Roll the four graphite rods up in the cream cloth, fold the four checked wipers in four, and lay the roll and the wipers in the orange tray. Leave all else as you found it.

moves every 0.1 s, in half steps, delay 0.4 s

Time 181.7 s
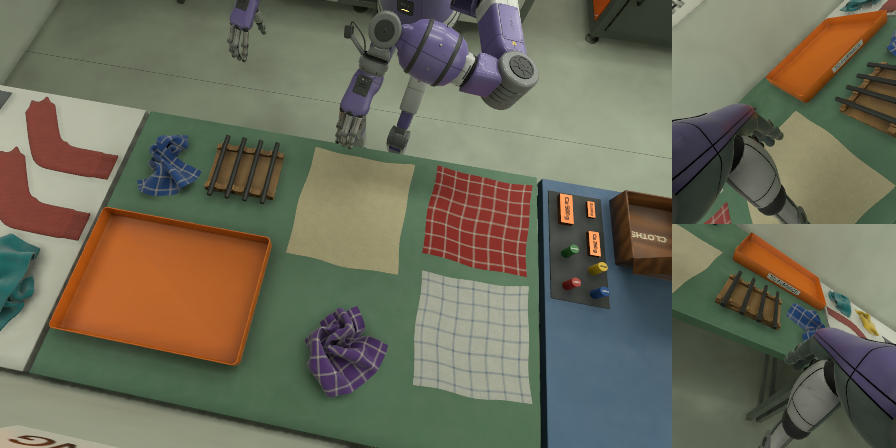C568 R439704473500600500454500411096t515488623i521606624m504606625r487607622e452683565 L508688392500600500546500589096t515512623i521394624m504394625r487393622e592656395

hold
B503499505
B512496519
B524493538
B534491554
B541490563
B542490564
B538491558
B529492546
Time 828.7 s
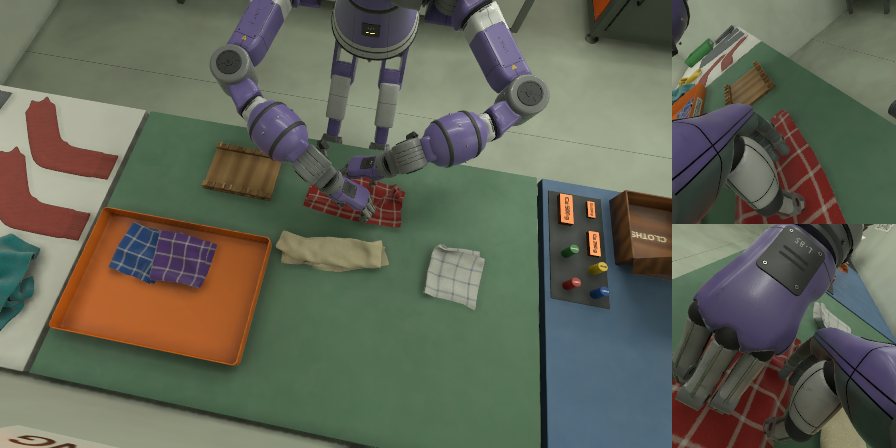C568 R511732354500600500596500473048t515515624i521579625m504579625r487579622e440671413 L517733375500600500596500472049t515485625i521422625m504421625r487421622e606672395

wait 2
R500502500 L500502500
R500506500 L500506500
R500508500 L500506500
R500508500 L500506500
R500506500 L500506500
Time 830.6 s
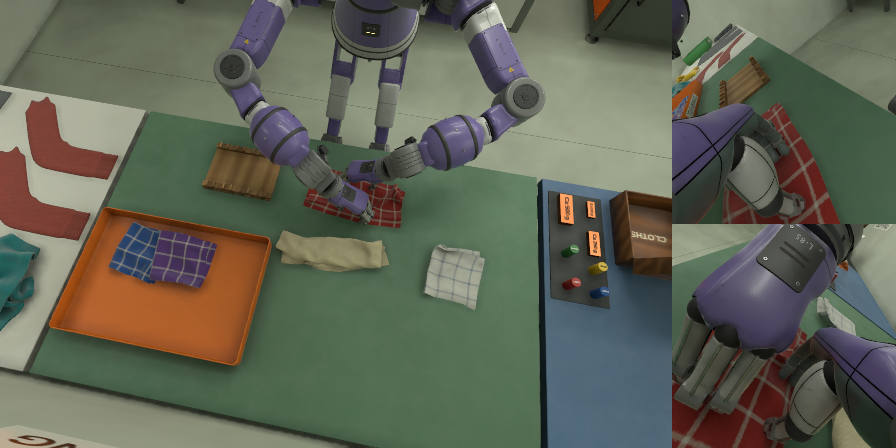C568 R511736354500600500596500472048t515515625i521579625m504578625r487579622e441673413 L517737375499600500596501472049t515486624i521422625m504422625r487421622e605674395

R500508500t500505500i500495500m500495500r500494500 Lt500495500i500505500m500504500r500505500
Ri500495500 Lt500495500m500505500r500505500
Rt500505500i500495500m500495500r500494500 Lt500495500i500506500m500505500r500505500
Rt500505499i500495500m500495500r500494500 Lt500496500m500505500r500505500
Rt500506499i500495500m500495500r500494500 Lt500496500i500505500m500505500r500505500
Ri500495500m500495500r500494500 Lt500496500i500506500m500505500r500505500
R497506500t500504500i500495500m500495500r500494500 Lt500496500m500505500r500505500
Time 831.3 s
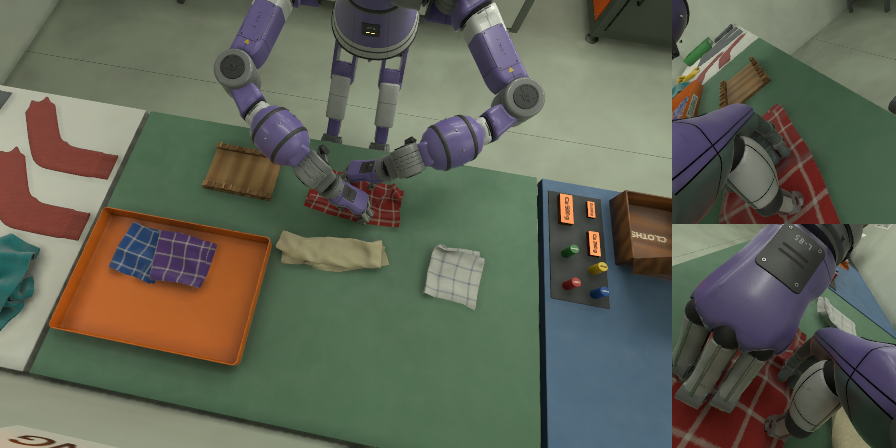C568 R511736354500600500596500472040t515518625i521573625m504573625r487571622e441673413 L517736375499600500596501472039t515481624i521427625m504427625r487427622e605674395

Rt500504500i500495500m500496500r500494500 Lt500496500i500505500m500505500r500505500
R497508500i500495500m500496500r500494500 Lt500495500i500506500m500505500r500505500
Rt500504500i500495500m500496500r500494500 Lt500495500m500505500r500505500
Rt500504500i500495500m500496500r500494500 Lt500495500i500506500m500505500r500505500
Rt500504500i500495500m500496500r500494499 Lt500495500i500506500m500505500r500505500
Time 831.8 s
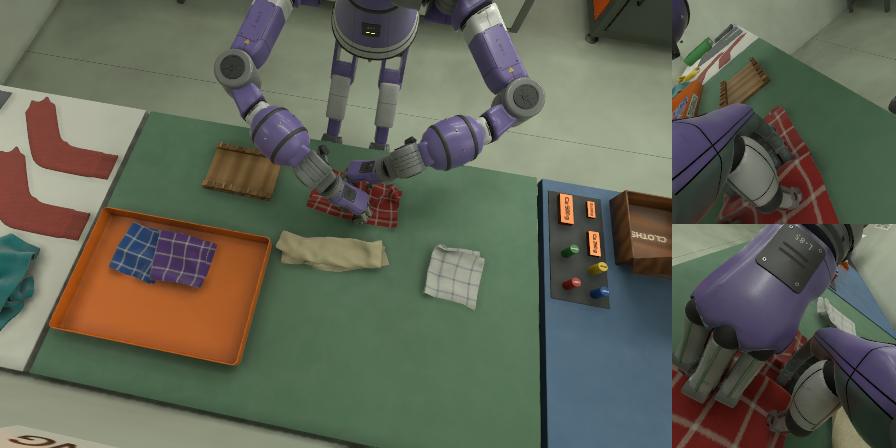C568 R511736354500600500596500472027t515524624i521567625m504566625r487563622e441673413 L517736375499600500596501472029t515477624i521434625m504434625r487434622e605674395

Rt500505500i500495500m500496500r500494499 Lt500495500i500506500m500505500r500505500
Rt500505500i500494500m500496500r501494500 Lt500494500i500506500m500505500r500505500
Rt500505500i500494500m500496500r501495500 Lt500494500i500506500m500505500r500505500
R499508502t500506500i500494500m500495500r500495500 Lt500493500i500507500m500505500r500506500
Rt500506500i500493499m500495500 Lt501493500i500508499m500506500r500506500
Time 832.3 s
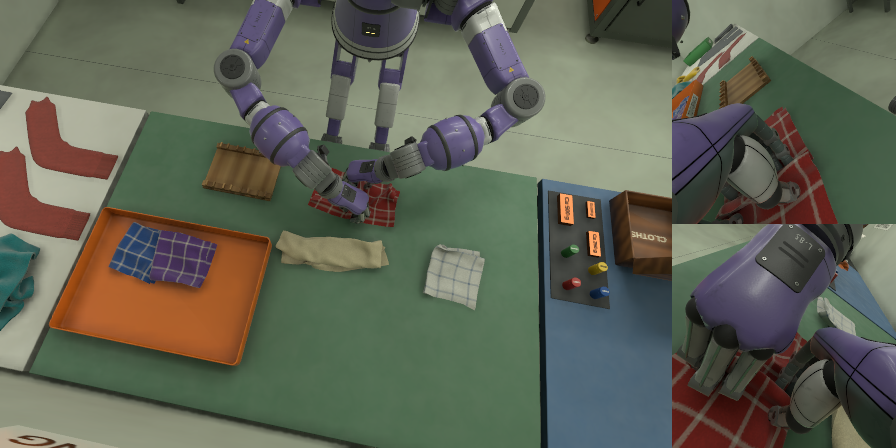C568 R511736354500600500596500472016t515528624i521560626m504559625r487553621e441673413 L517736375499600500596501472015t515472625i521442626m504441625r487442622e605674395

Rt500507500i500492499m500495500 Lt501492500i500508498m500506500r500506500
R500508500t500502500i500493499m500495500 L503506500t501496499m500507499
Rt501502499m500494500 Lt501491497i499505498m500503498
Rm500494499 Lt501484495i499507497m500505497
R497508500t501512498i499496499m500499499 Lt502479494i498509496m501505497
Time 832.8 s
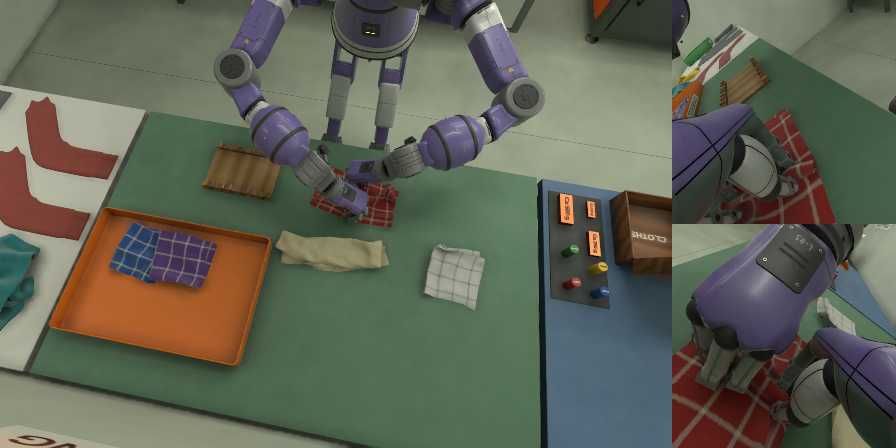C568 R511736355500600500596500472007t514532625i521553626m504554626r487547622e441673413 L517736375499600500596501472005t514468626i522449626m504448627r487450622e605674395

Rt501517496i499494498m500499498
Rt501521495i499492497m500498498
hold
hold
hold
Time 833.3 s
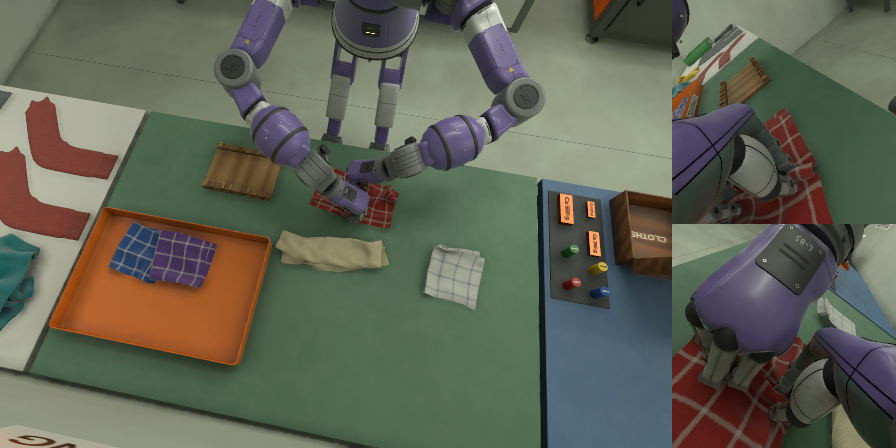C568 R511736355500600500596500472003t515533625i521551626m504551625r487547622e441673413 L517736375499600500596500472002t513468626i520452625m504450626r487452622e605674395

R498502499 L502500501
R498496499 L502496501
R498490499 L502490501
R498486499t501517495 L500486500
R498480499i499490496 L500480500
R498474499 L500474500
R500472500m501496498 L502472501
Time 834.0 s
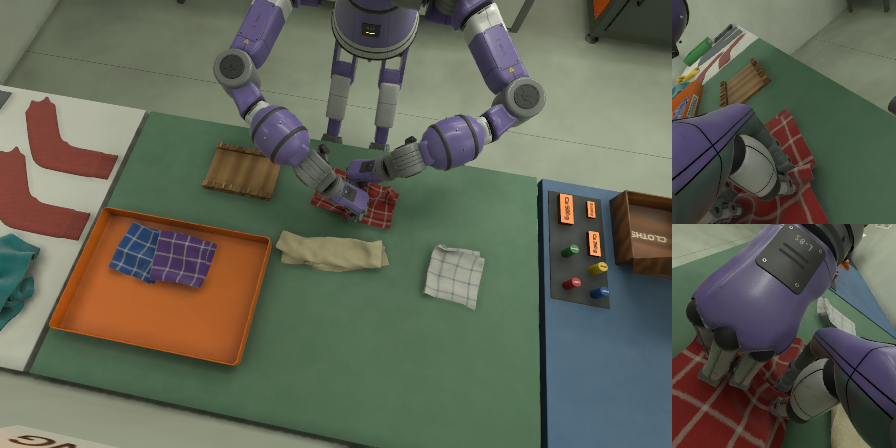C568 R511735355500600500596500472001t516535625i521551626m503551625r487547622e440673413 L517735375500600500596500472000t512467625i520453624m504450626r487452622e605673395

R500470500 L502472501
R500472500 L500472500
R500470500 L500470500
R500472500 L500472500
R500472500 L500472500
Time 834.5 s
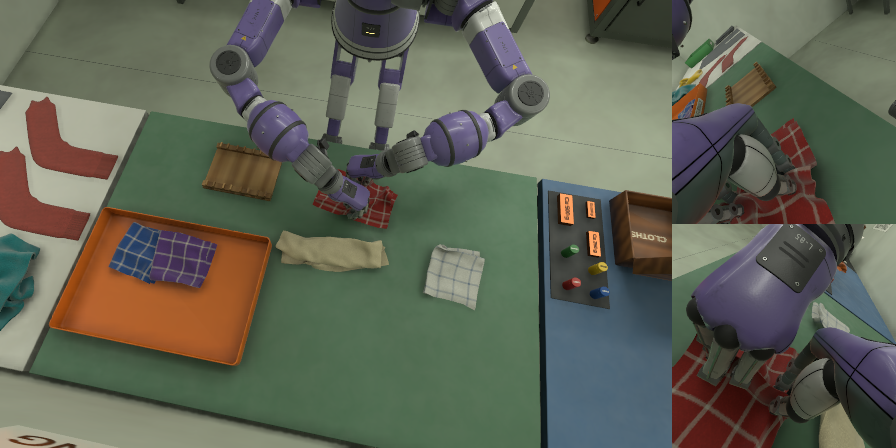C568 R511729355500600500596500472001t516535625i522552626m504551625r487547622e439670413 L517729375500600500596500472000t512467625i520453624m504450626r487452622e606671395

R500472500 L500472500
R500474500e498478496 L500474500
R500482500e500484497 L500484500
hold
hold
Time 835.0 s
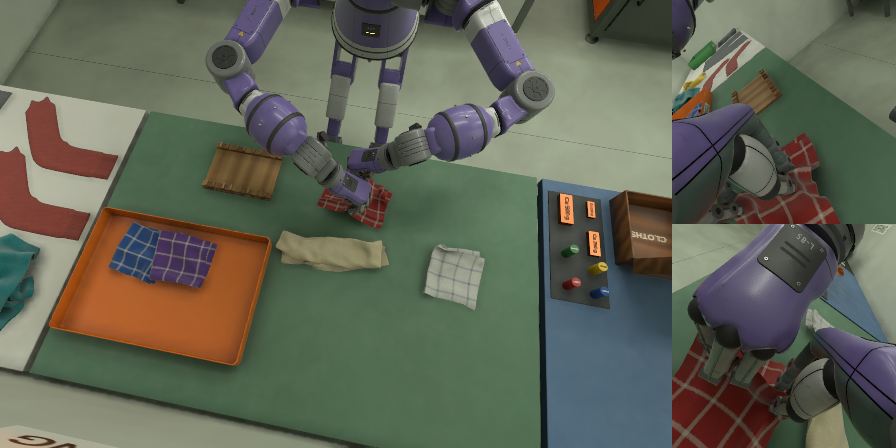C568 R511721355500600500596500472001t516535625i522552626m504551625r487547622e438666413 L517720375500600500596500472000t512467625i520453624m504450626r487452622e607667394

hold
hold
hold
hold
hold
R500492500 L500490500
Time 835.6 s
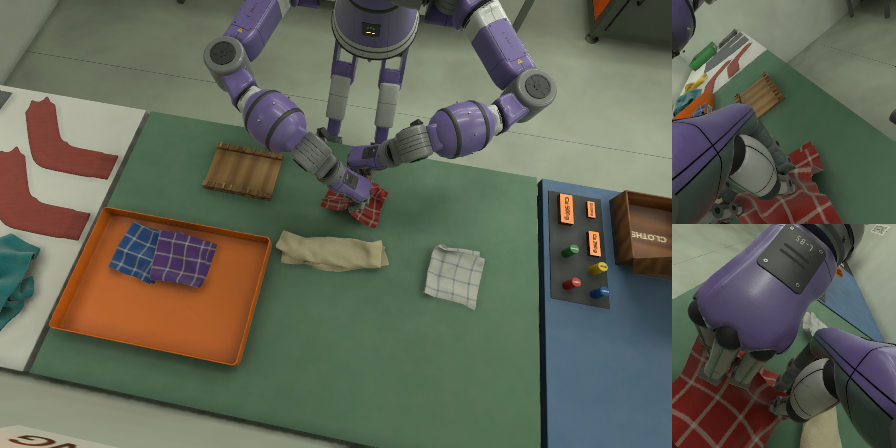C568 R511719355500600500596500472001t516535625i522552626m504551625r487547622e438664412 L517719375500600500596500472000t512467625i520453624m505450626r487452622e607666394

R500480500 L500480500
R500466497 L500466500
R500458497500498500500 L500460500e505474496
R501450498 L501450498500498500500
R502442497500498500500 L502442497501496498500
R502438494500496500500 L502438494501496498500
R502438490e512466489 L501438491500496500500
R504440481500494500500e519464487 L501440481500494500500
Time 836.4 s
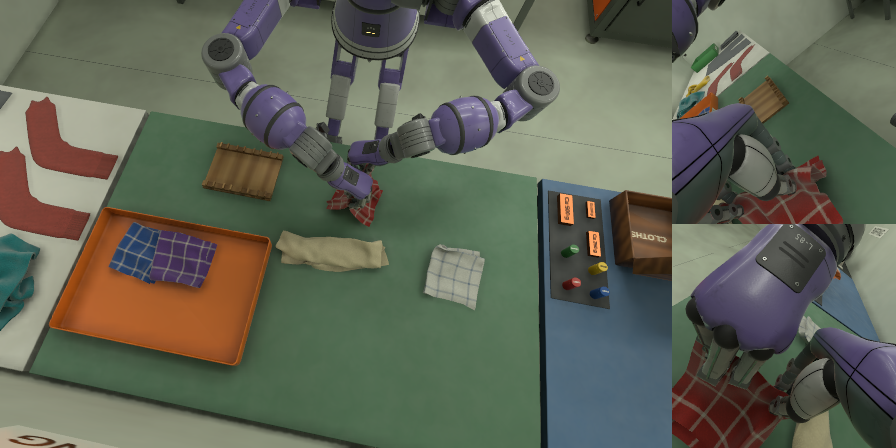C568 R511712354500600500596500473001t516535625i522552626m504551625r487547622e437660412 L517712375499600500596501472000t512467625i520453624m505450626r487452622e608662393

R507442473500492500500 L501444474500492500500
R506452470 L501452471500494500500
R506460470500494500500 L499460473500494500500
R503470475 L499470477
R503480482500496500500 L500480483500496500500
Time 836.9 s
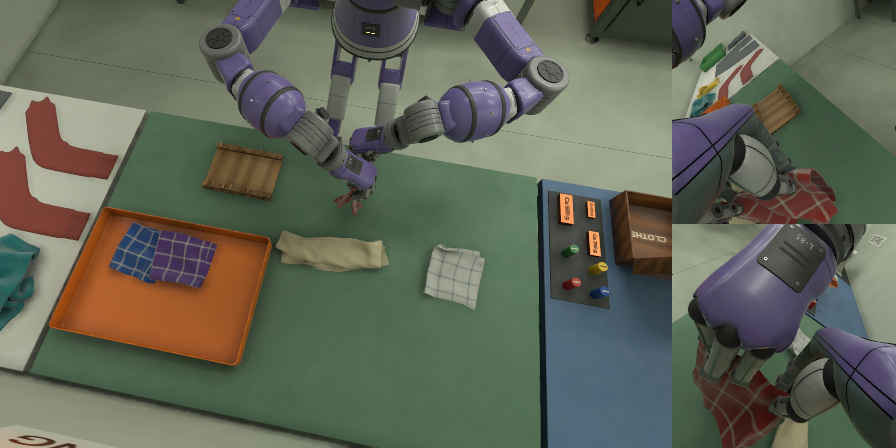C568 R512696351500600500597500477001t516535625i522552626m504551625r487547622e441652409 L517696372500600500597500477000t512467625i520453624m505450626r487452622e607655392

R501490491 L501490491
hold
L500500500
hold
hold
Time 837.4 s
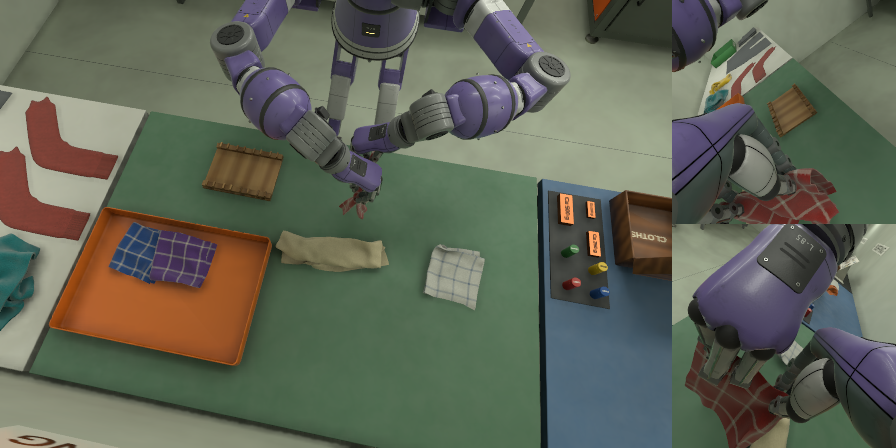C568 R513688345500600500598500481001t516535625i522552626m504551625r487547622e448649406 L517687366500600500598500481000t512467625i520453624m505450626r487452622e605652391

hold
hold
hold
hold
hold
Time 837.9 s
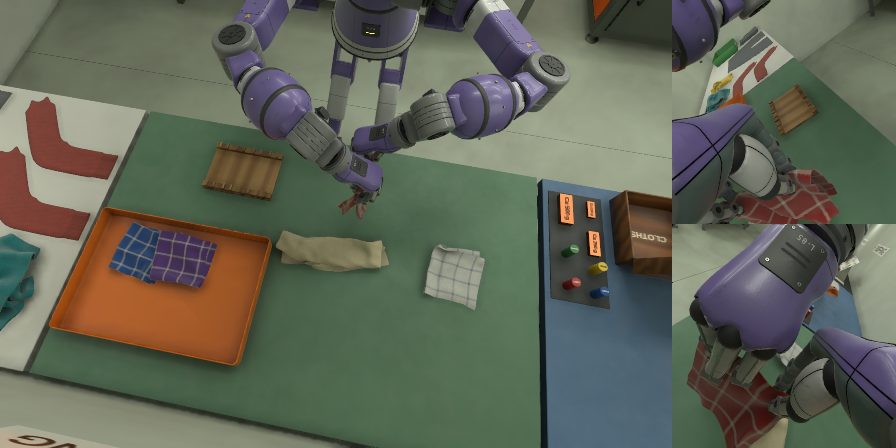C568 R513687345500600500598500481001t516535625i522552626m504551625r487547622e448649406 L517687366500600500598500481000t512467625i520453624m505450626r487452622e605652391

B501499500
B505495500
B511489500
B518483500
B524478500
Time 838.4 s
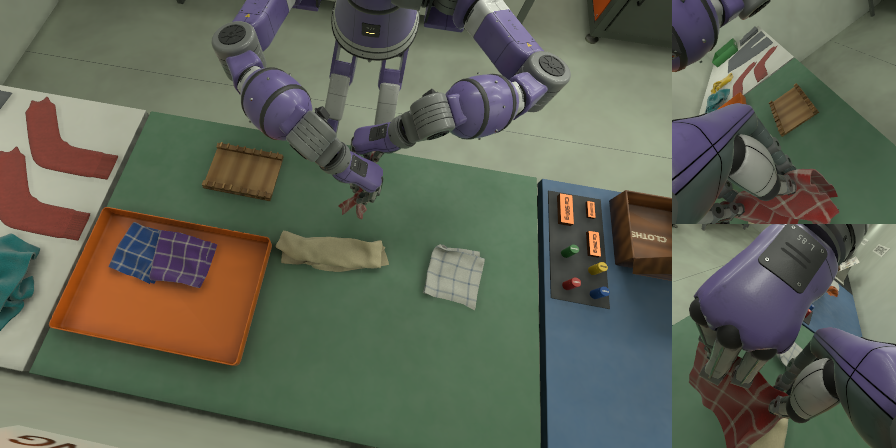C568 R513687345500600500598500481001t516535625i522552626m504551625r487547622e447649406 L517687366500600500598500481000t512467625i520453624m505450626r487452622e605652391

B530473500
B534469500
R497500498 B536466500
B538463500
B539463500
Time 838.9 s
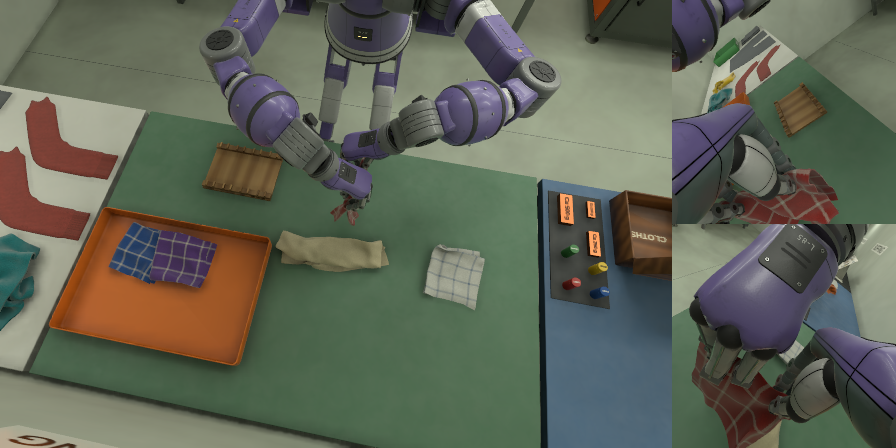C568 R504687339500600500598500481001t516535625i522552626m504551625r487547622e437649398 L508687359500600500598500481000t512467625i520453624m505450626r487452622e594652383

B539463500
B538464500
B536467500
B532470500
B528474500
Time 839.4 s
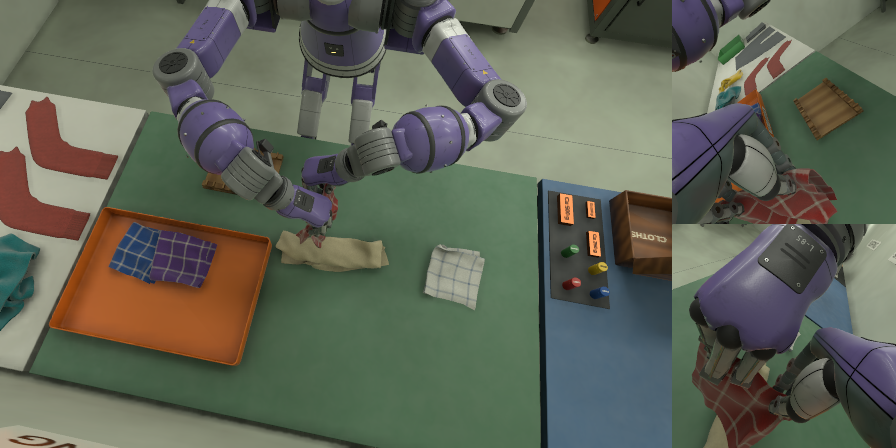C568 R480687321500600500598500481001t516535625i522552626m504551625r487547622e414649382 L484687342500600500598500481000t512467625i520453624m505450626r487452622e572652367

B523478500
B518484500
B511490500
hold
hold
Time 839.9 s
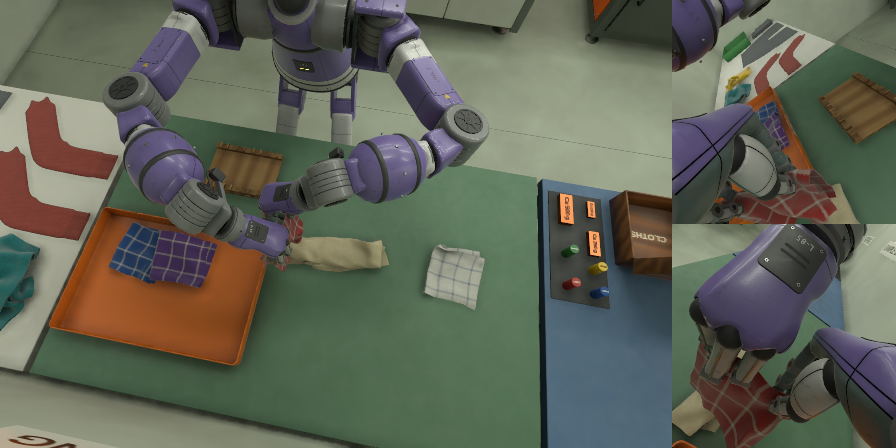C568 R463687309500600500598500481001t516535625i522552626m504551625r487547622e397649369 L467687330500600500598500481000t512467625i520453624m505450626r487452622e554652354

hold
hold
hold
hold
hold
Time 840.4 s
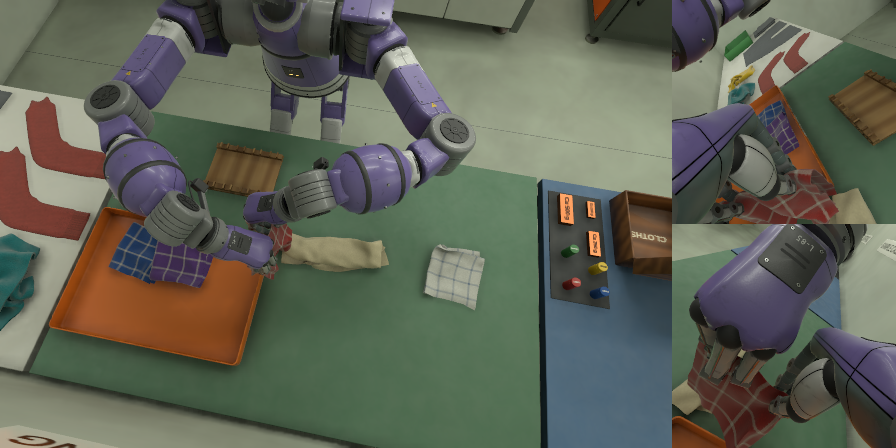C568 R460687306500600500598500481001t516535625i522552626m504551625r487547622e394649367 L464687327500600500598500481000t512467625i520453624m505450626r487452622e551652352

hold
R500500500
hold
hold
hold
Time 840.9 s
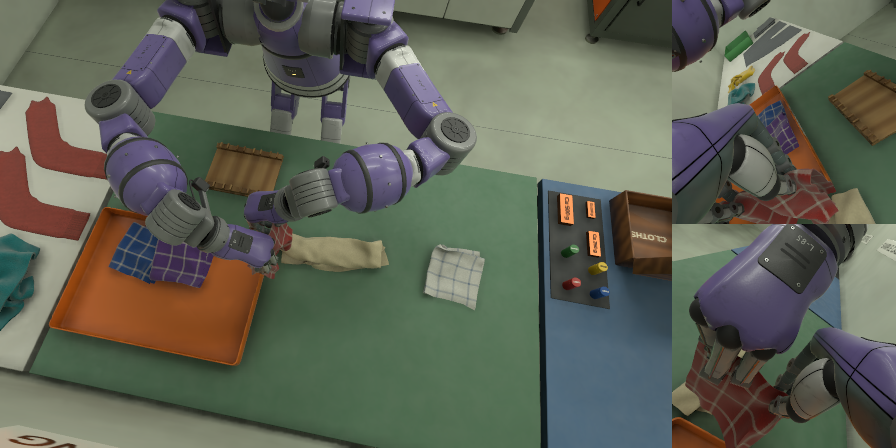C568 R459687306500600500598500481001t516535625i522552626m504551625r487547622e394649367 L463687327500600500598500481000t512467625i520453624m505450626r487452622e551652352

hold
hold
hold
hold
R502500494 L503500495
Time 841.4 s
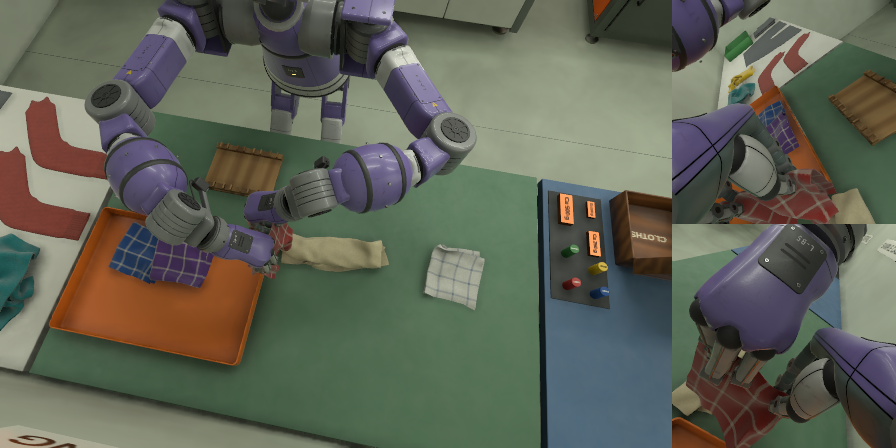C568 R459687306500600500598500481001t516535625i522552626m504551625r487547622e394649367 L463687327500600500598500481000t512467625i520453624m505450626r487452622e551652352

R506502487 L506502487
R511504481 L509504480
R513506475 L513506475
R514510473 L514510473
R515516471 L515516471
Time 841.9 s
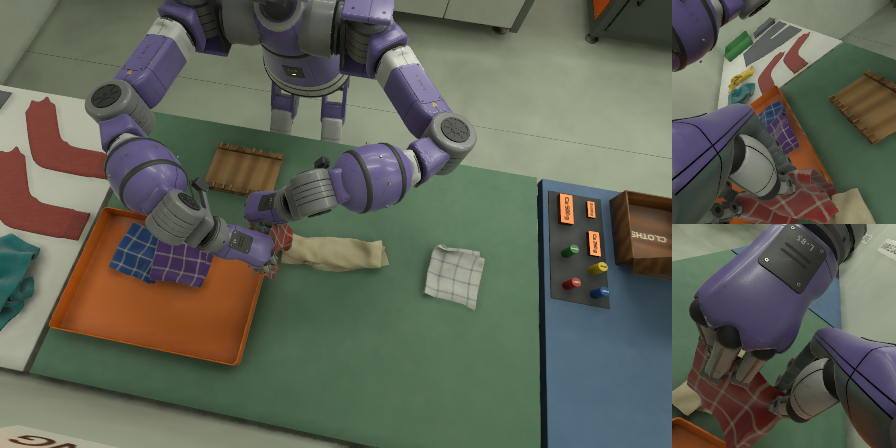C568 R460687305500600500598500481001t516535625i522552626m504551625r487547622e395649366 L464687326500600500598500481000t512467625i520453624m505450626r487452622e551652352

R513520475 L513520475
R509524480 L509524480
R506532485 L508532486
R504540488 L505538489
R504538491 L503538492
